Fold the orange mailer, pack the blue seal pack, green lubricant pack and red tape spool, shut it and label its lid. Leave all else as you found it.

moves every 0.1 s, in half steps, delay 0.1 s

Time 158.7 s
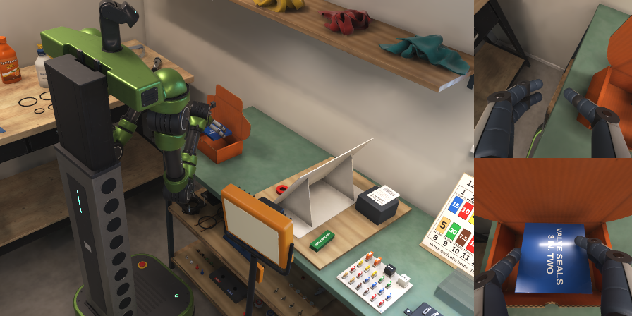C536 R490808716551576540567493426091t500443645i512544647m488558646e456811610 L447803748528581551587500452032t500525646i512476647m488476647e375812675

R498592501500498500500i500503500m500488501
R497588499t500509501i500499500m500483501
R499574496t500516501i500493500m500479501
R499550496t500508501i500497500m500490501
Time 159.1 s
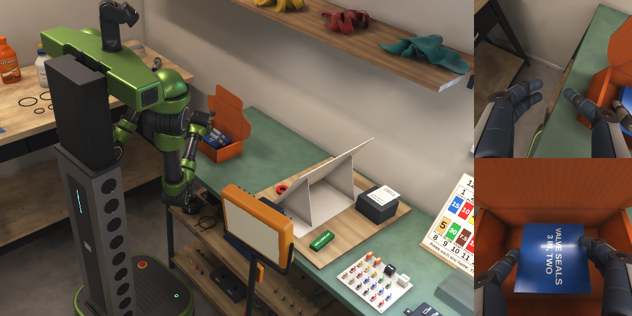C536 R490822716551577540568493427093t500442645i512547647m488557646e455812604 L447803747528581551587500452032t500525646i512476647m488476647e375812675

R499528498t500499500i500502500m500501500
Rt500497500i500506500m500502500
Rt500496500i500507500m500502500
Rt500496500i500506500m500503500
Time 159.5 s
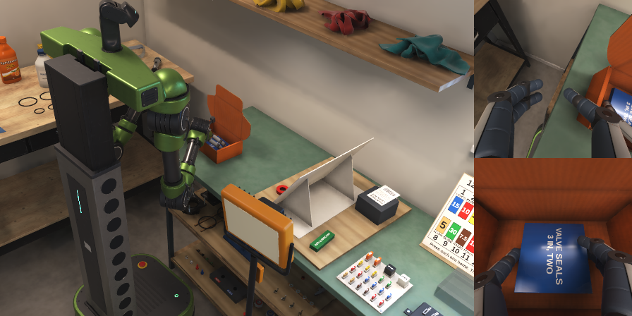C536 R490827716551577540568493427096t500440645i512548647m488560646e454812602 L447803748528581551587500452032t500525646i512476647m488476647e375812675

Rt500492500i500513500m500507500
Rt500492500i500515499
Rt500496500i500512499
Rt500501500m500501500
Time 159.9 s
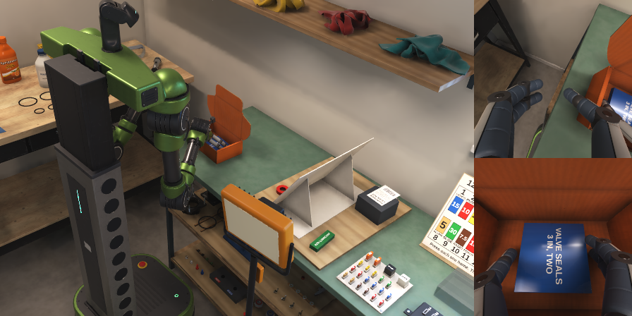C536 R490827716550577540568493427115t500431645i512562647m488566646e454812602 L447803748528581551587500452032t500525646i512476647m488476647e375812675

Rt500502500
Rt500501500
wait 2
R499464498
R499430498
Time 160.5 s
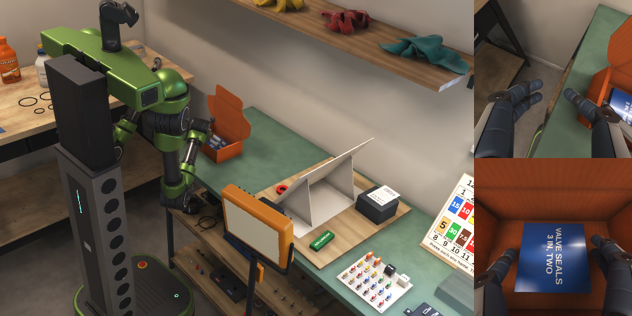C536 R490826716550577540568493427116t500433645i512566647m488567646e454812603 L447803748528581551587500452032t500525646i512476647m488476647e375812675

R499402498
R502400493499498496500t500504500i500496500m500494501
R522420465489494478500t500512500i500488500m500486501
R547444432476490459500t500512500i500488500
